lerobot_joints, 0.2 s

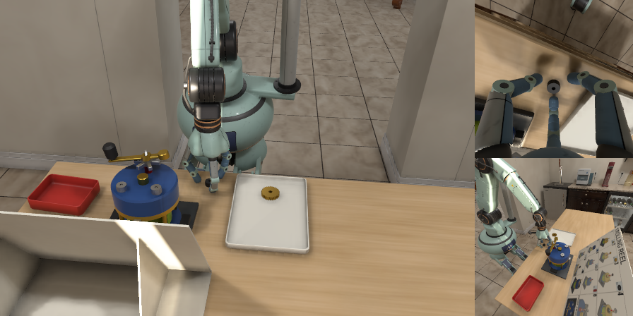R joints -12 15 118 -5 36 -73, 387 88 15, 0 -1 -100, 3 100 -1, 46, tips 0 -29 147, 28 17 146, -26 15 146. Torso joints 158. Base. Camera 1197 334 661, -80 -18 -57, -22 98 0
{"j1.pos": -12.5, "j2.pos": 15.3, "j3.pos": 117.6, "j4.pos": -4.6, "j5.pos": 36.5, "j6.pos": -72.5, "grip.pos": 32, "thumb_x.pos": 0.0, "thumb_y.pos": -29.5, "thumb_z.pos": 146.5, "index_x.pos": 28.4, "index_y.pos": 16.6, "index_z.pos": 146.1, "middle_x.pos": -26.3, "middle_y.pos": 14.9, "middle_z.pos": 146.1, "t1.pos": 157.9, "forward.pos": 0.0, "left.pos": 0.0, "turn_left.pos": 0.0}

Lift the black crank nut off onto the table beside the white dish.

{"j1.pos": -12.5, "j2.pos": 15.4, "j3.pos": 117.5, "j4.pos": -4.6, "j5.pos": 36.5, "j6.pos": -72.5, "grip.pos": 34, "thumb_x.pos": 0.0, "thumb_y.pos": -30.4, "thumb_z.pos": 146.4, "index_x.pos": 29.3, "index_y.pos": 16.6, "index_z.pos": 146.1, "middle_x.pos": -28.1, "middle_y.pos": 15.9, "middle_z.pos": 146.2, "t1.pos": 157.8, "forward.pos": 0.0, "left.pos": 0.0, "turn_left.pos": 0.0}
